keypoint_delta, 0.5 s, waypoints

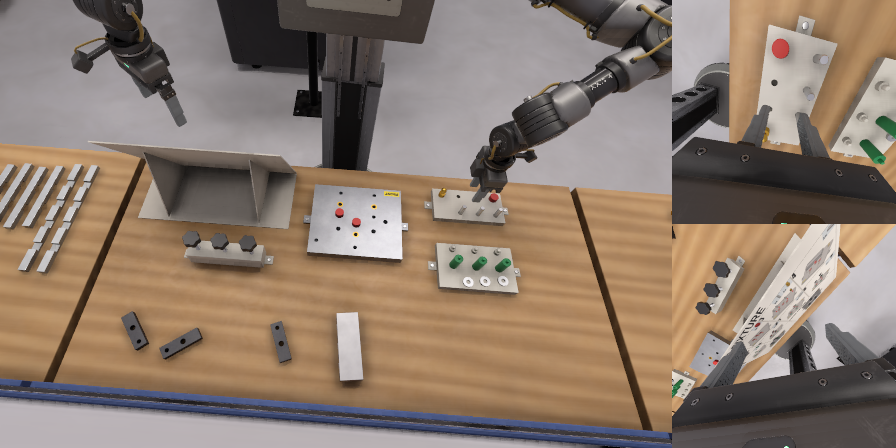R -344 524 563, 0 100 0, -74 0 67, 110. L 406 772 533, 0 100 0, -7 0 -100, 40. Base. Camera 857, 3 88 48, 100 -3 0

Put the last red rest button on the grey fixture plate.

R500500500500500500500500500 L577523518500500500500500500 B500500500
